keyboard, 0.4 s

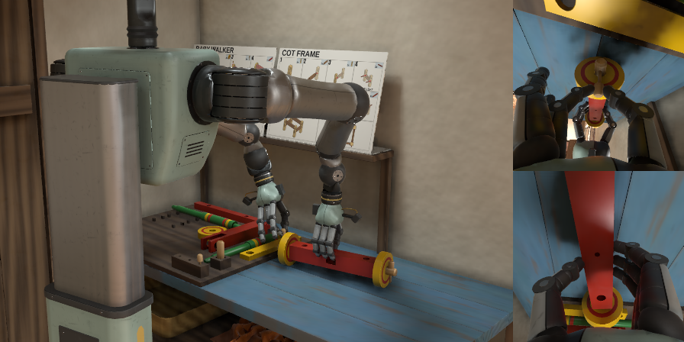R 215 656 1787, 0 100 2, -54 2 -84, 39, tips 0 -29 145, 23 28 146, 0 27 146, -23 27 146. L 78 623 1877, 34 91 -24, 55 2 83, 10, tips 0 15 145, 23 -77 146, 0 -13 147, -23 -77 146. Base. Camera 731, 0 23 97, 100 0 0

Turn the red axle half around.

R> x15 L> f10 w1 x10
